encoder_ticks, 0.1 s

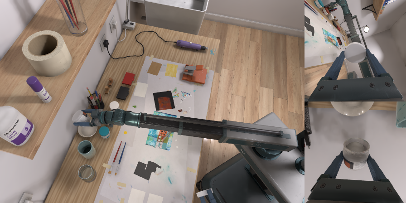R joints 38 179 172 0 -19 8, 819 -774 170, 75 -58 -32, 64 75 13, 66. L joints -9 59 43 90 -96 165, 487 -140 248, -26 -97 0, -25 7 97, 66. Torso joints 519. Camera 741 -158 1252, -25 -41 -88, -87 50 1
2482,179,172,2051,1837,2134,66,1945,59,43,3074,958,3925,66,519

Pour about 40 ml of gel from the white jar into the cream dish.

2482,179,172,2051,1838,2080,56,1945,59,43,3074,958,3925,56,519
